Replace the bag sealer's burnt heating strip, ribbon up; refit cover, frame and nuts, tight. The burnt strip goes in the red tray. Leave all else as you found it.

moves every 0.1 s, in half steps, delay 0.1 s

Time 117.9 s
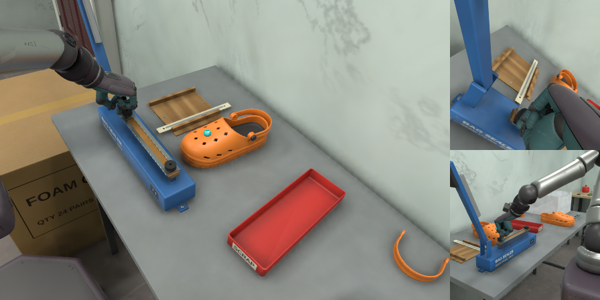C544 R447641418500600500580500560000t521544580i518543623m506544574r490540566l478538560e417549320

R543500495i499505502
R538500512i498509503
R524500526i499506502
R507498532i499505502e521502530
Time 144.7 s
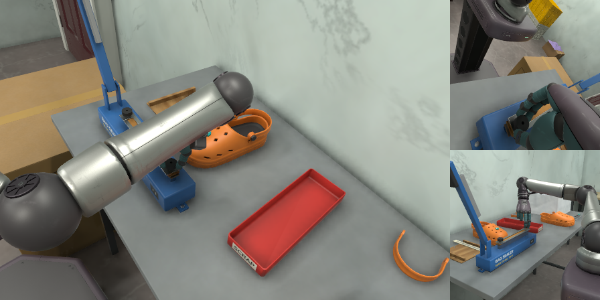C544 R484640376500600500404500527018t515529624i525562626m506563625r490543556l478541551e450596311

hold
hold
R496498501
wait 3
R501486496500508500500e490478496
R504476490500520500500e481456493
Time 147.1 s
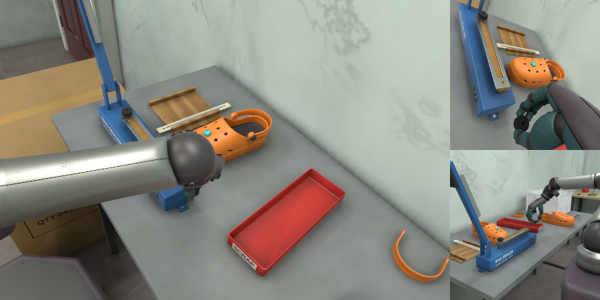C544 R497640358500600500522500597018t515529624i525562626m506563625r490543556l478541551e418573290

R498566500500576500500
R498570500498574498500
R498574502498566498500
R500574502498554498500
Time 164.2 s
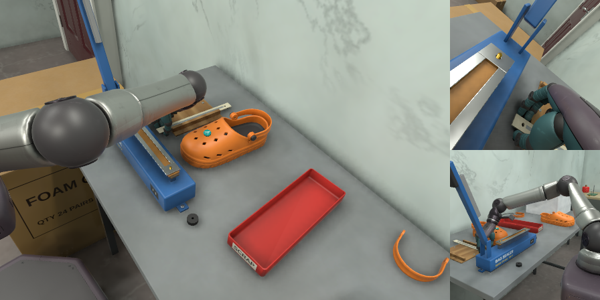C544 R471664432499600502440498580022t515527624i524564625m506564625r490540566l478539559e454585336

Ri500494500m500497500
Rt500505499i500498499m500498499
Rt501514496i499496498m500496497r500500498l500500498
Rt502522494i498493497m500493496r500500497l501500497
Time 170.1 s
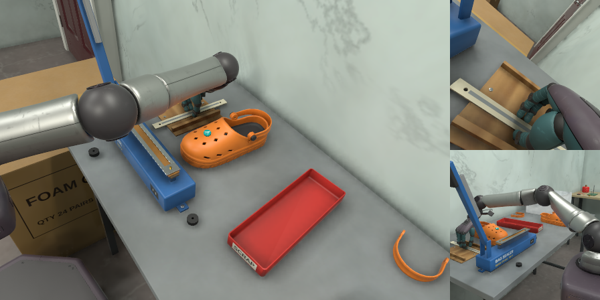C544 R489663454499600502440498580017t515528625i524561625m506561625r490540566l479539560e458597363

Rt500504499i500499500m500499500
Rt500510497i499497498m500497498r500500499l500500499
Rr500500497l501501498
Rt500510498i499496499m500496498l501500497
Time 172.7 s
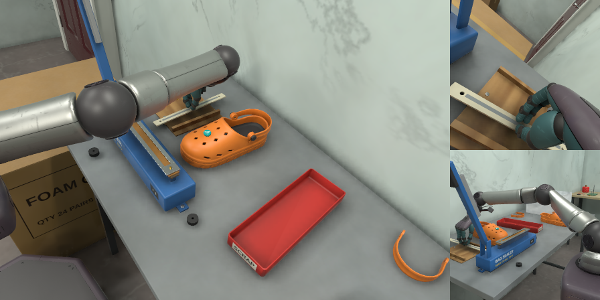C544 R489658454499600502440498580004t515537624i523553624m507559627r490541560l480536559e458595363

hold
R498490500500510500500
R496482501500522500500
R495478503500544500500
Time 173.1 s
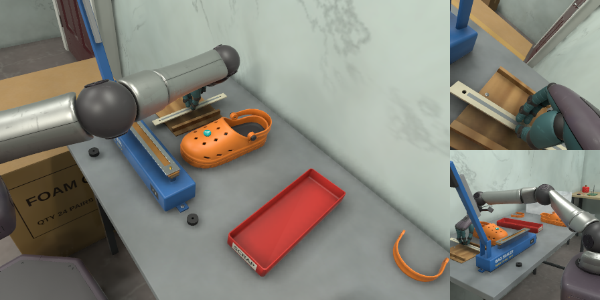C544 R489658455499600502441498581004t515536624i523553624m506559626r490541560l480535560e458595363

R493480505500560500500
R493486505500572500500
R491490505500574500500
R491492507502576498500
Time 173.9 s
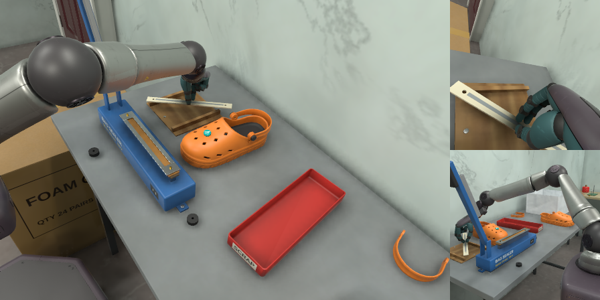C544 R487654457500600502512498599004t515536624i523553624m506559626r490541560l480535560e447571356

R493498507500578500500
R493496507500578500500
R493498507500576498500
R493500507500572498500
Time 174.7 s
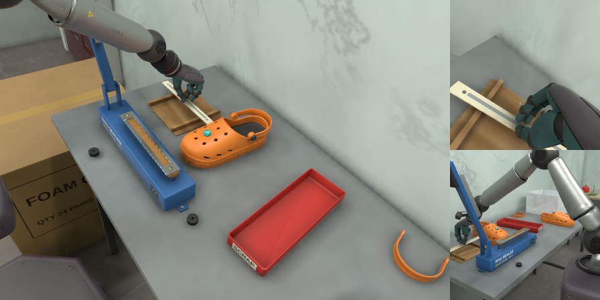C544 R485656459502600502581498558004t515536624i523553624m506559626r490541560l480535560e414553389

hold
hold
hold
Rt501506498m500494497
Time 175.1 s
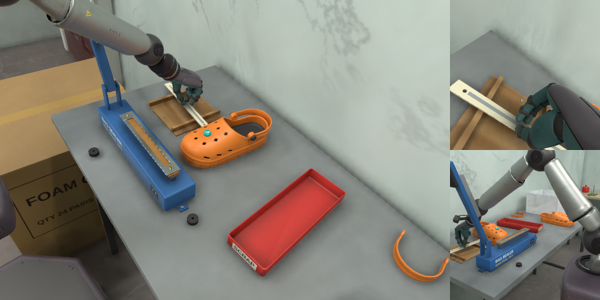C544 R485659459502600501584497555004t515536624i523553624m506559626r490541560l480535560e412554392

Rt500502499m500498499
Rt500499500i500501500m500501500
Rt500497500i500504500m500504500
Rt500494500i500506500m500506500
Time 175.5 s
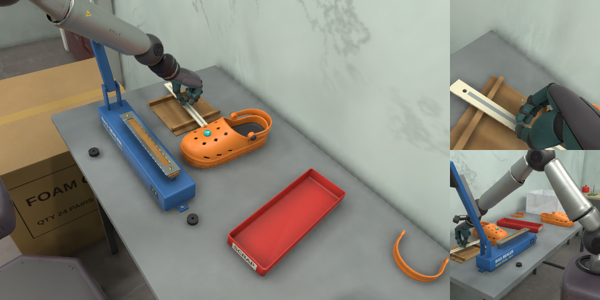C544 R485659459502600501583497555005t516536624i523553624m506559626r490541560l480535560e412554392

Rt500484500i501518501m500515500r500500502l499502500
Rt500482500i501520501m500516499r500499504l499503499
Ri500516501r500499504l499503500
Ri500508501l500502500
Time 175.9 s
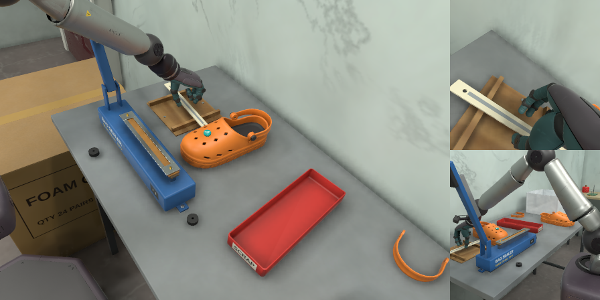C544 R485659459502600501583498555039t515520624i524572625m506575625r490540563l479537560e412554392

Rr500500502
Rl500501500
hold
R500496498
R500480498
R500456498
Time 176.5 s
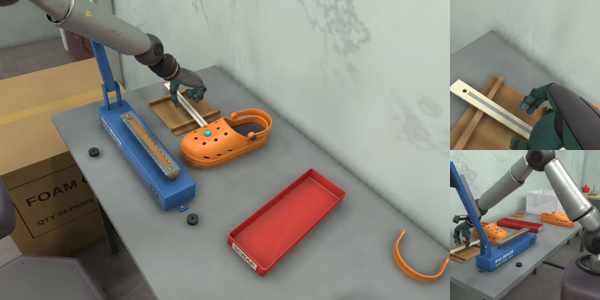C544 R485659459502600501583498555047t515515624i524577626m506578625r490540566l478539560e412554392

R500420498
R497394493
R491392470
R482410438500498500500
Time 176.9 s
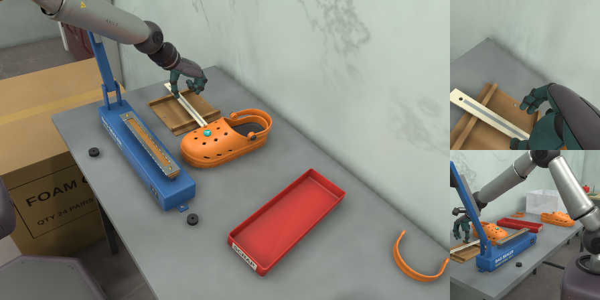C544 R485648459502600501583497555047t515515624i524577626m506578625r490540566l478539560e410550387

R471444404
R465472383500496500500
R460492372
R461498370500496502500
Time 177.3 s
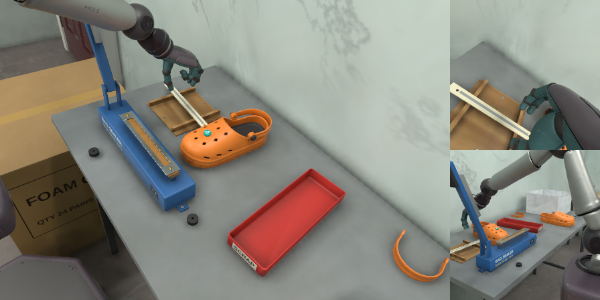C544 R481636446503600501583497556047t515515624i524577626m506578625r490540566l478539560e403542374

R461500368500496502500
R461500368500496502500
R459500368498496500500
R459500369498496500500
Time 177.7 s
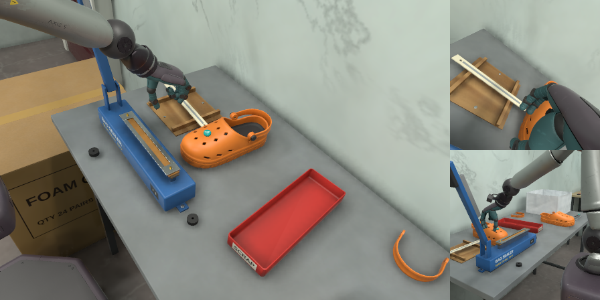C544 R475636424502600502582497558047t515515624i524577626m506578625r490540566l478539560e395536359

R462510376498496502500
R466524389500496502500
R478540423
R488548460
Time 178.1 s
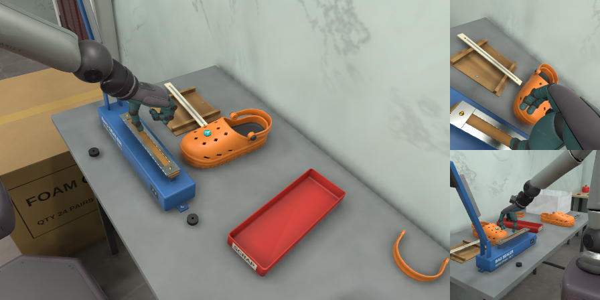C544 R468638404502600501580498560047t515515624i524577626m506578625r490540566l478539560e385534350

R496538485
hold
hold
hold
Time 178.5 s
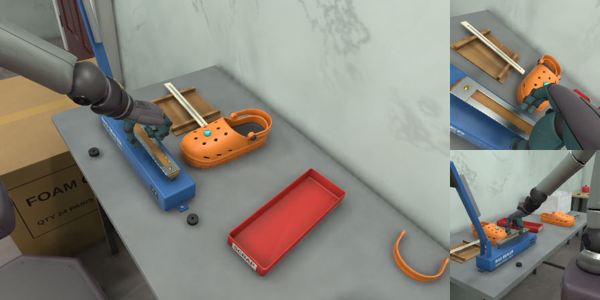C544 R467644399501600501580498560047t515515624i524577626m506578625r490540566l478539560e388534349

R500500500
hold
R500502500
hold
hold
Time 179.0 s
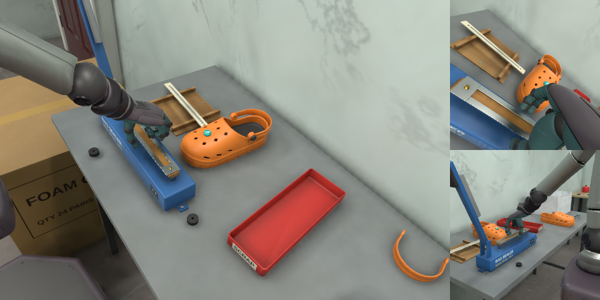C544 R467645399501600501580498560047t515515624i524577626m506578625r490540566l478539560e388534349

hold
Rt500505500i500494499m500496500
R500498498
Rt500505500i500495500m500496500
Rt500504500i500496500m501496500
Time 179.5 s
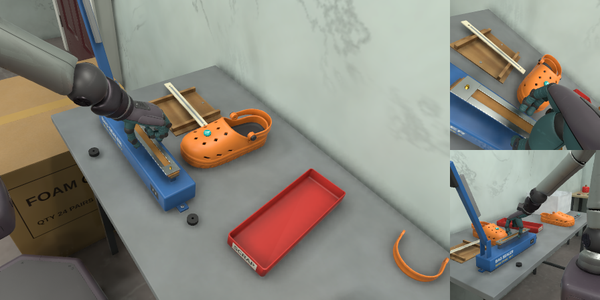C544 R467645399501600501580498560039t515519624i524572625m506575625r490540566l478539560e388534349

Rt500504500i500496500m501496500
Ri500495500m500496500
Rt499499500i500501500m500496500
Rm500496500
Rt500504500i499497500m500499500
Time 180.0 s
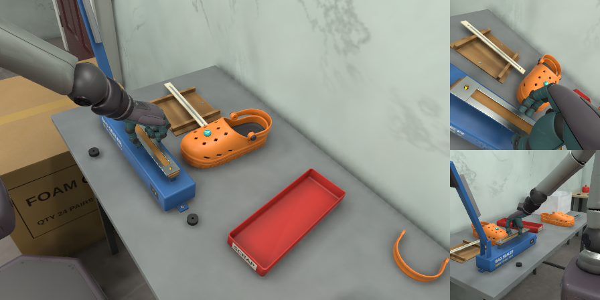C544 R467645399501600501580498560034t515521624i524570625m506570625r490540566l478539560e388534349

Rt501513498i499493499m500497499r500500498l500501498
Rt502520495i499490498m499493497r500500497l501500497
Rt502521494i499490497m499492497l501501497
Rt502521494i499488497m499491497r500500497l501501497
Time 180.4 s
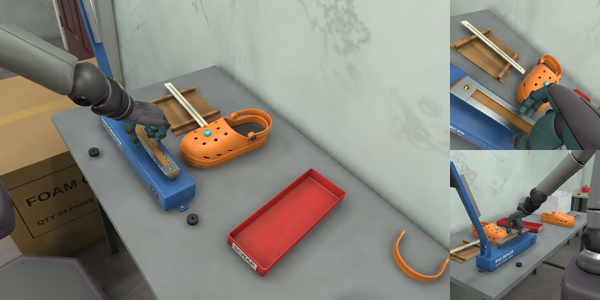C544 R467645399501600501580498560031t515523624i524569626m506569625r490540563l479539558e388534349

Rr500500497
Rl500500498
Rr500500497l500500498
hold
Rr500501497l500501498
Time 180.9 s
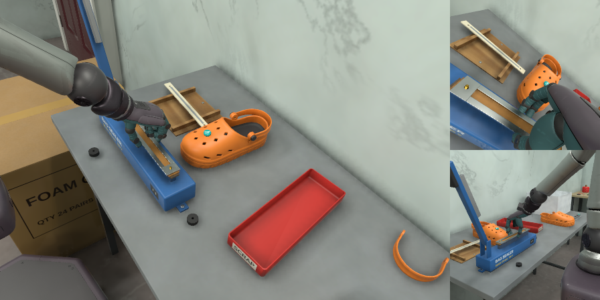C544 R467645399501600501580498560031t515523624i524569625m506569625r491540559l479540554e388534349

hold
Rt501520495l501499502
Rl501499502
Rm500491497l501499502
Rl501499502
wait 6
R498494498
R498490498
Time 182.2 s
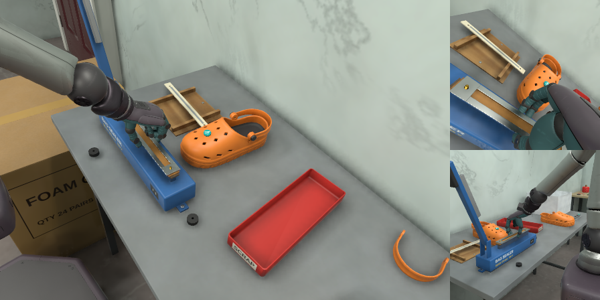C544 R467645399501600501580498560031t515523624i524569625m506569625r491541557l480539556e388534349

R500484498
R500482500
R500482500500498500500
R498482498
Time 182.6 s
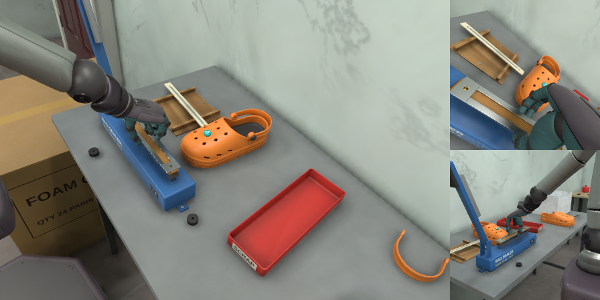C544 R467643399501600501580498560031t515523624i524569625m506569625r491541557l480539556e386534349

hold
R498492498
hold
hold
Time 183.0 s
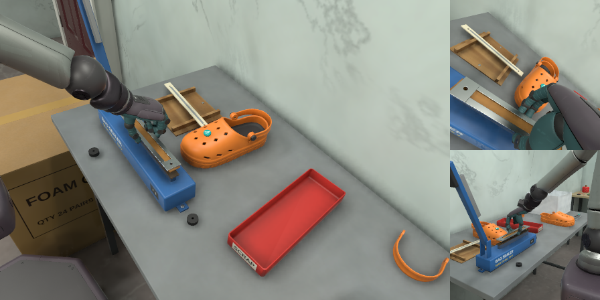C544 R467641398501600501579498561031t515523624i524569625m506569625r491541557l480539556e385534349

hold
hold
R501484506
R503474519
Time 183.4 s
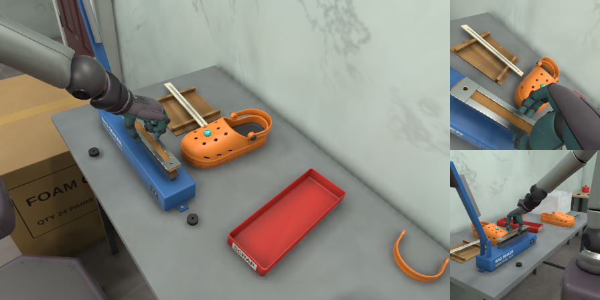C544 R467641399501600501579498561031t515523624i524569625m506569625r491541557l480539556e385534349

R507478554
R512494587500502500500
R516510614
R518516625
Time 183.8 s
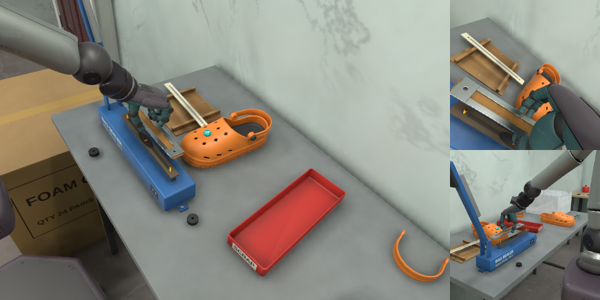C544 R468638408501600501580499560031t515523624i524568625m506569625r491541557l480539556e386534350

R517516629500502498500
R517516629
R517516629500504498500
R516520624
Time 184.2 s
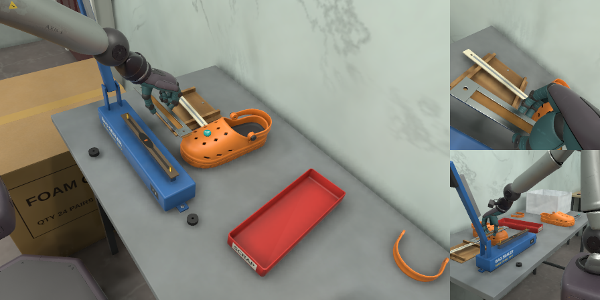C544 R472642430502600500580499560031t515523624i524568625m506569625r491541557l480539556e396537362

R514534610
R512554589
R507574556
R504584527
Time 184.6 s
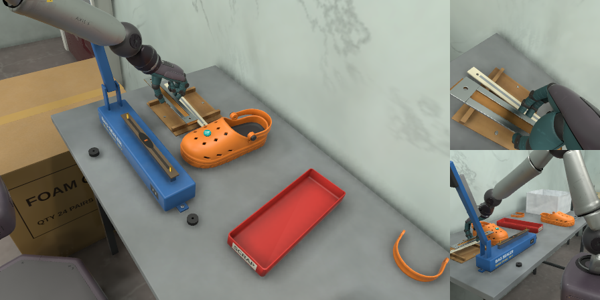C544 R474649448502600500581498559031t515523624i524568625m506569625r491541557l480539556e402543378

R501572506
R500554498
R498528498
hold
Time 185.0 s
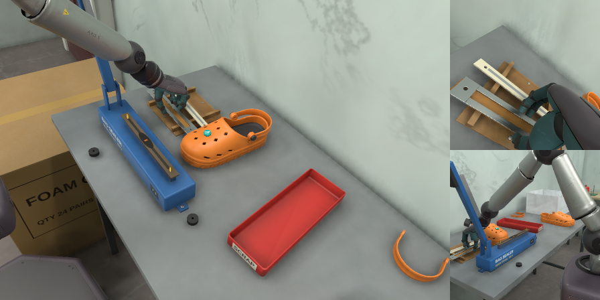C544 R475661451502600501581498559031t515523624i524568625m506569625r491541557l480539556e405548388

R498504498498500500500
hold
hold
hold
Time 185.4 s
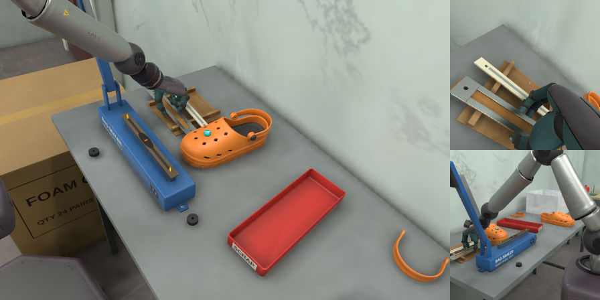C544 R475661451502600500581498559031t515523624i524568625m506569625r491541557l480539556e405549389

R496504499
R496502501
R496500501
R496498499
R496492497
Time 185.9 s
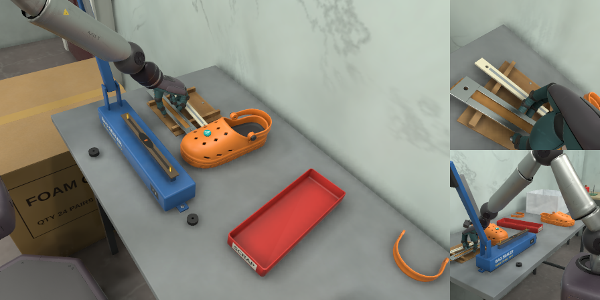C544 R474661451502600500581498559031t514523624i524568625m506569625r491541557l480539556e405549390

R496488497
R498482498
R500478498
R500482498
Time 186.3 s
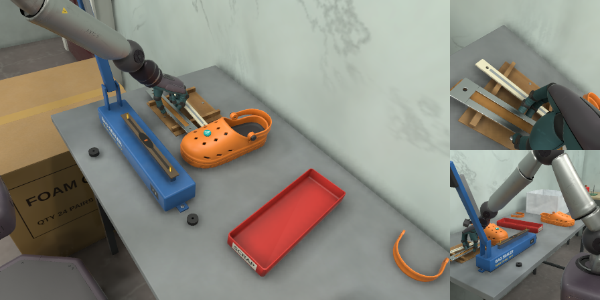C544 R474659451502600500581498559031t514523624i524568625m506569625r491541557l480539556e404548389

hold
hold
hold
hold
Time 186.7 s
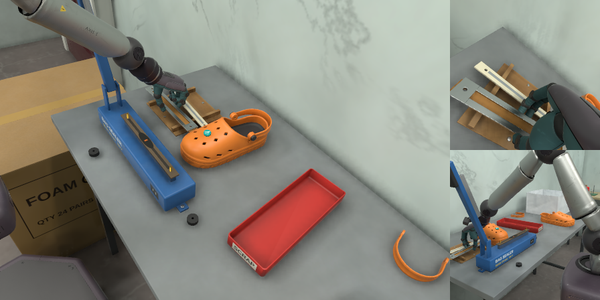C544 R474658451502600500581498559031t514523624i524568625m506569625r491541557l480539556e404547388

hold
hold
R501496496
hold
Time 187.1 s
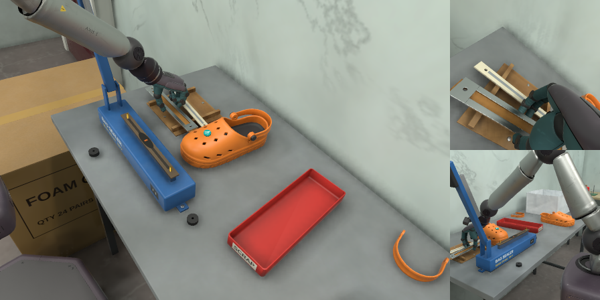C544 R474658451502600500581498559031t514523624i524568625m506569625r491541557l480539556e404547388

hold
R500498498
hold
hold
R498502498502502500500
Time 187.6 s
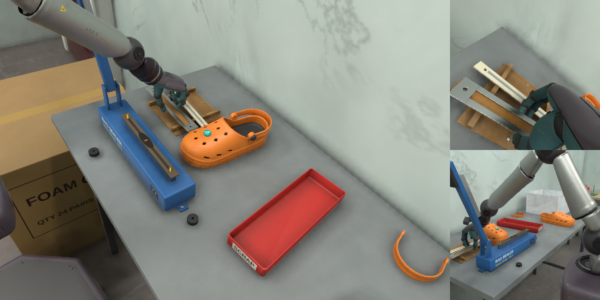C544 R474658451502600500581498559031t514523624i524568625m506569625r491541557l480539556e404547388

R497508495
R497514495502502502500
R496514497502500502500
R498508498
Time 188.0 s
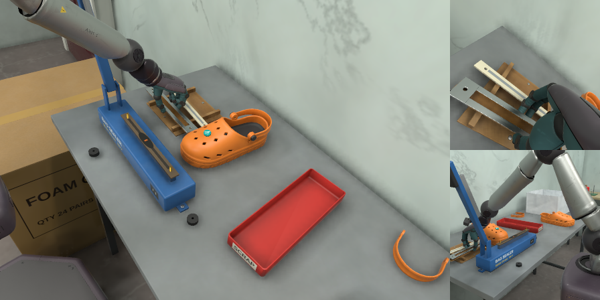C544 R474659451502600500581498558031t514523624i524568625m506569625r491541557l480539556e404548388

hold
hold
R500498498
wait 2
Rt501510498i499494499m500495499l500499501
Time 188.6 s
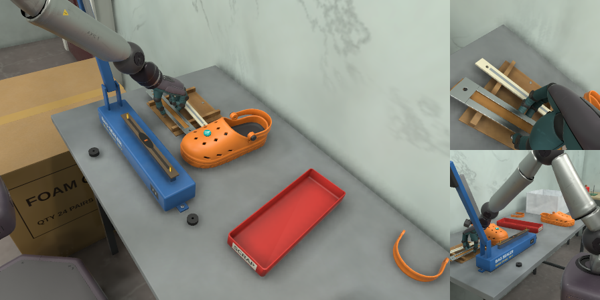C544 R474661451501600501581499558031t514522624i524569626m506569625r491541557l479538556e405548388

Rt501500500i500499500m500499500l500500501
Rt500498500i500502500m500502500l500501500
Rt500496500i500504500m500504500l500501499
R498500498t500496500i500507500m500506500r500500502l500500501
Ri500505500m500504500r500500504
Rt500499500r500499503
